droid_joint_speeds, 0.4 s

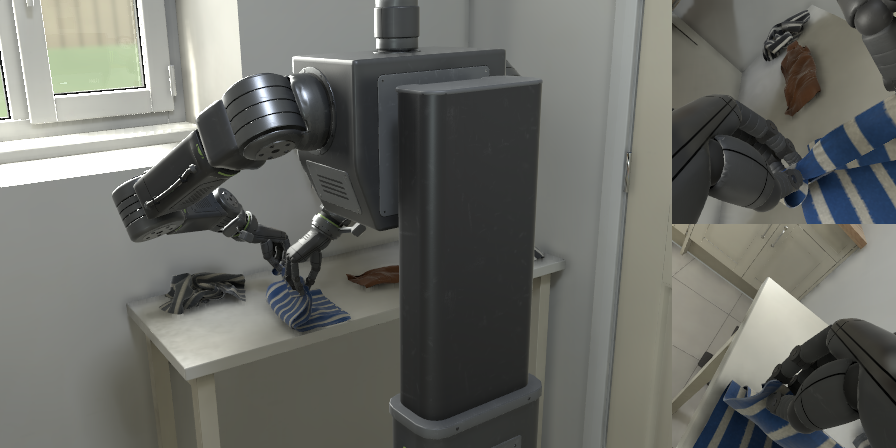R joints 36 36 -69 111 57 -53 -17, 380 -10 885, 0 2 -100, 18 98 2, 0, tips 13 38 103, 20 49 106, 3 48 106, -10 42 103, -24 43 92. L joints 56 24 -80 74 101 -41 -57, 514 -25 887, 2 -21 -98, -9 97 -21, 0, tips 14 -37 102, 19 -50 106, 4 -48 105, -11 -43 102, -23 -45 92. Torso joints 823. Base. Camera -807 645 1420, 82 -50 -29, -53 -85 -3

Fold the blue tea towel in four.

[-0.05, 0.07, -0.02, -0.06, 0.04, 0.07, -0.11, 1.00, 0.000, 0.000, 0.000, 0.000, 0.000, 0.000, 0.000, 0.000, 0.000, 0.000, 0.000, 0.000, 0.000, 0.000, 0.000, -0.09, -0.16, 0.04, -0.19, 0.04, 0.02, -0.17, 1.00, 0.000, 0.000, 0.000, 0.000, 0.000, 0.000, 0.000, 0.000, 0.000, 0.000, 0.000, 0.000, 0.000, 0.000, 0.000, 0.000, 0.000, 0.000, 0.000]
